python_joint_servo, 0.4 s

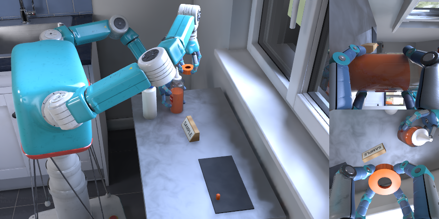R joints 115 40 -78 67 -68 101 -140, 527 -116 272, 0 1 -100, 97 24 0, 45, tips 0 -28 123, 30 0 122, 0 30 123, -29 0 122. L joints 92 37 -122 83 -110 -53 68, 523 -5 73, 13 -99 0, 71 9 69, 80, tips 0 49 123, 48 0 124, 0 -45 124, -46 0 124. Torso joints 328. Base. Camera 35 -1300 968, 26 78 -57, 94 -33 -2
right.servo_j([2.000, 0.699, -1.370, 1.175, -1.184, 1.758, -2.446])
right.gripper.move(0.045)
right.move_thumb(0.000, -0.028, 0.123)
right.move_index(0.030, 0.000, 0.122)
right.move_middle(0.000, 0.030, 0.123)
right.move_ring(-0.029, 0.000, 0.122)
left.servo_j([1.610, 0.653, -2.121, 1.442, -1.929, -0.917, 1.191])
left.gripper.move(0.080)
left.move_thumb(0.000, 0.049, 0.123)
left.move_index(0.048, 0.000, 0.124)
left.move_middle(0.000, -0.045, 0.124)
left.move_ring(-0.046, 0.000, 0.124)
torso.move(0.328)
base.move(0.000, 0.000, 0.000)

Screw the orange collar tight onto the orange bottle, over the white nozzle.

right.servo_j([2.037, 0.450, -1.367, 0.975, -1.196, 1.742, -2.746])
right.gripper.move(0.030)
right.move_thumb(0.000, -0.009, 0.114)
right.move_index(0.005, 0.000, 0.112)
right.move_middle(0.000, 0.004, 0.111)
right.move_ring(-0.004, 0.000, 0.111)
left.servo_j([1.614, 0.655, -2.121, 1.445, -1.928, -0.915, 1.192])
left.gripper.move(0.065)
left.move_thumb(0.001, 0.036, 0.122)
left.move_index(0.018, -0.009, 0.118)
left.move_middle(0.006, -0.017, 0.118)
left.move_ring(-0.025, -0.009, 0.121)
torso.move(0.326)
